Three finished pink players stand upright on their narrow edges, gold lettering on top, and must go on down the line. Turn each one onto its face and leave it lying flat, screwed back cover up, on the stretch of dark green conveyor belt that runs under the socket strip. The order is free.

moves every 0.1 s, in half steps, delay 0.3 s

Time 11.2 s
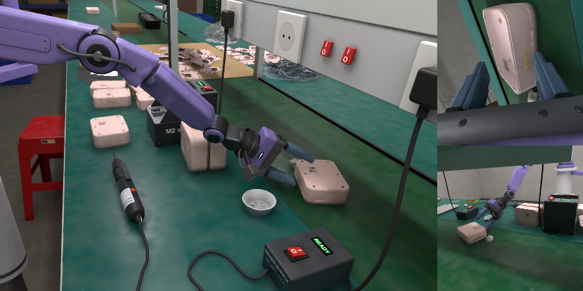C528 R552598405589545502455589498060e450533393

R423442521497490524500
R421446530497492521500
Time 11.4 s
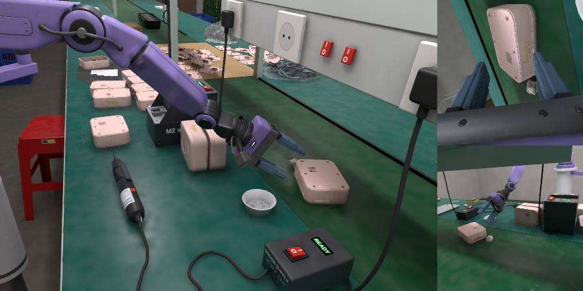C528 R545592404585553504447585496060e446523391

R420452539497492521500
R421458543497492521500
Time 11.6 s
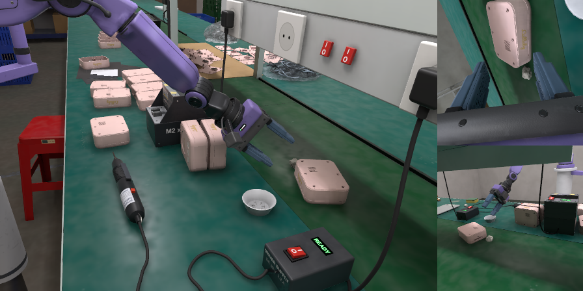C528 R537585406579561506440580493060e443510390

R419468547497492521500
R413480552497492521500
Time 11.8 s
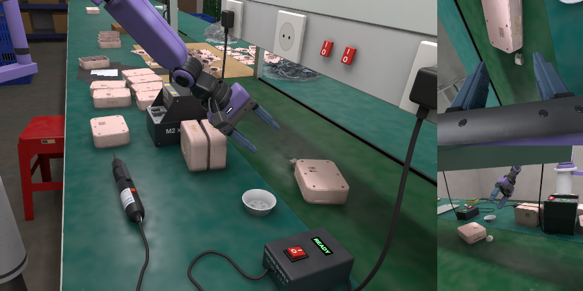C528 R528579409574566508434575490060e440497392

R411496552497492524500
R411512552496490527500
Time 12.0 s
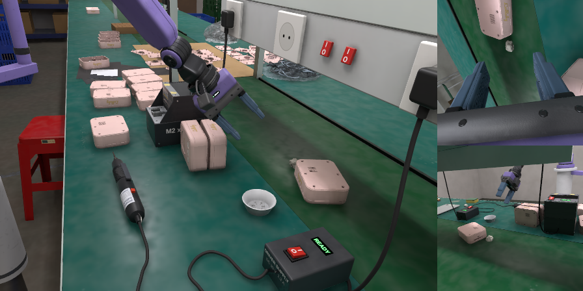C528 R519575414569572509429569487060e437486394

R415522548496490527500
R426528542495490525500
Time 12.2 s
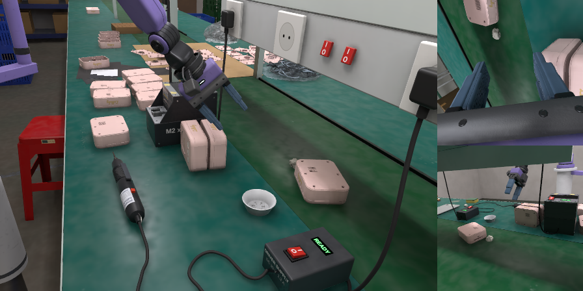C528 R510573420562577510424563484060e435478398

R441528532496492519500
R458522522498496513500
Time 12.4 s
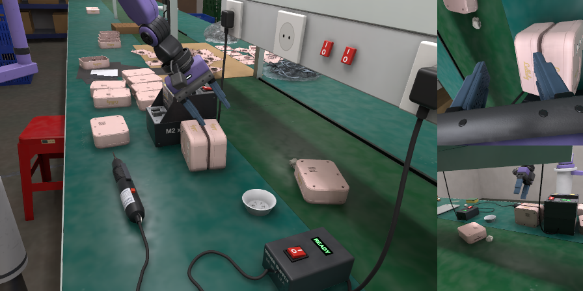C528 R500574426554583512419555480060e434473402

R478512511499498508500
hold
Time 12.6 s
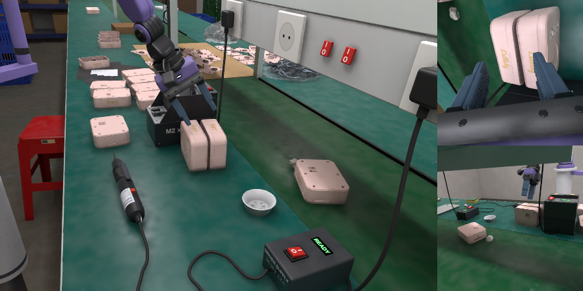C528 R492578430546588512415548476060e435470407

R498502501
hold
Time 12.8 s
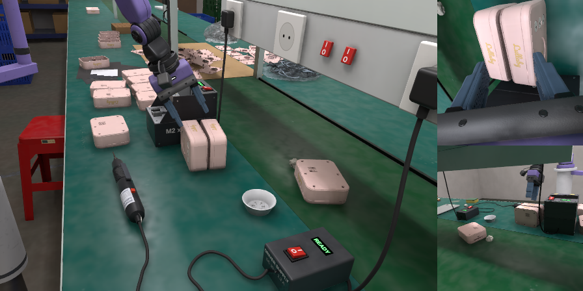C528 R488580432543590512414544475060e435469410

hold
R500508506
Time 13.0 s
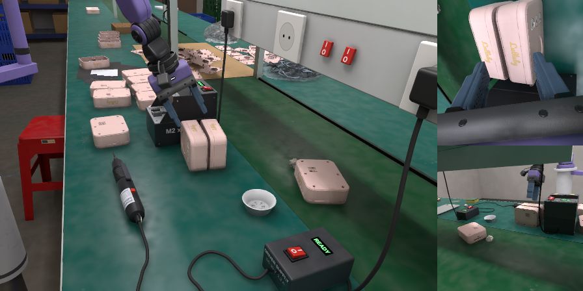C528 R488580432541590512413543475060e436469410

R498522513
R494534518
R493538522
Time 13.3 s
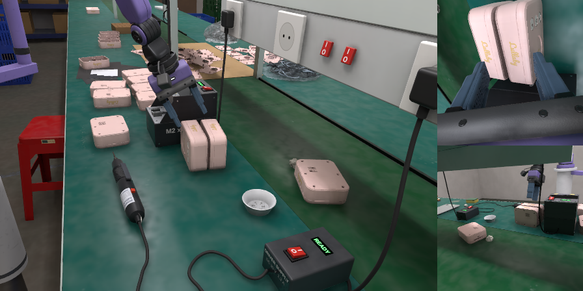C528 R488580432541590512413543475060e436469410

R494534518
R498526507
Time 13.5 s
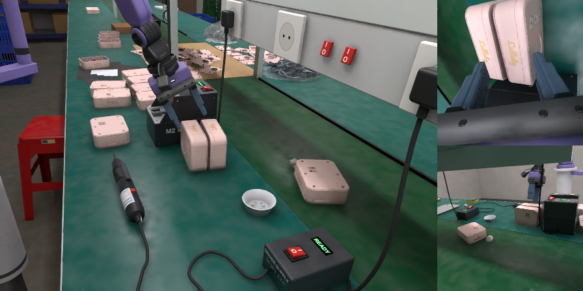C528 R488582433541590512413543475060e436471411

R497518500
R496510498
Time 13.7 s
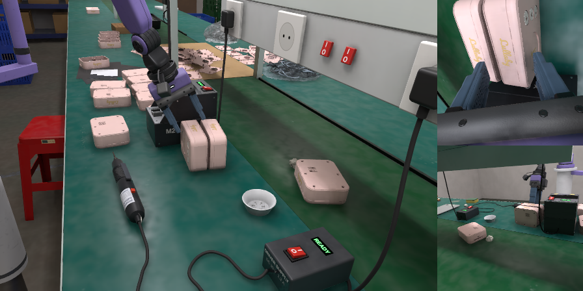C528 R487587436541590512413543475060e436475413

R493504498
R489498496
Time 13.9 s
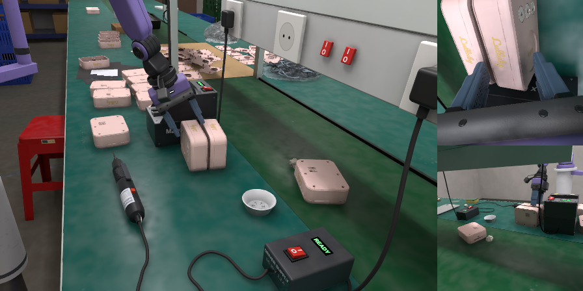C528 R487590437541590512413543475060e437478414

R486498496
R486500496500500503500
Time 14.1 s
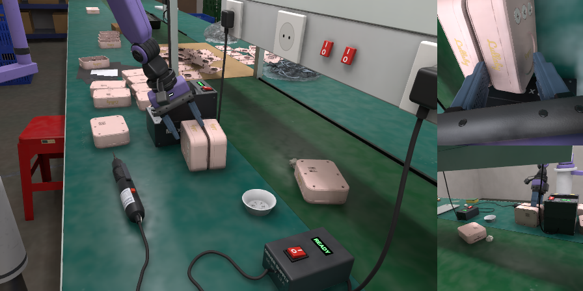C528 R486591437542590512413543475060e436480414

R486502496498500507500
R486506496498500507500
